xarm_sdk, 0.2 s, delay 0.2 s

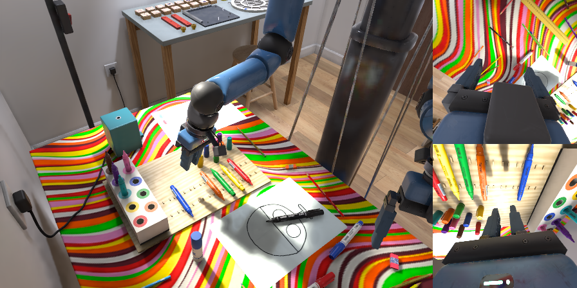R 487 -239 94, 12 -21 -97, 99 -2 12, 23. L 507 281 249, 34 9 -94, 26 -97 0, 94. Base. Camera 905 205 711, -57 -47 -67, -64 77 0
right.set_servo_cartesian([487.4, -239.0, 93.7, 172.9, 11.8, 87.5])
right.set_gripper_position(212)
left.set_servo_cartesian([507.4, 281.3, 249.1, 179.9, -20.3, 15.1])
left.set_gripper_position(850)
base.move(0.0, 0.0, 0.0)

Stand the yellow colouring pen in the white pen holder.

right.set_servo_cartesian([442.7, -203.2, 82.3, 175.1, -5.1, 81.4])
left.set_servo_cartesian([507.4, 281.4, 249.2, 179.9, -20.3, 15.1])
base.move(-0.1, 0.1, 0.0)
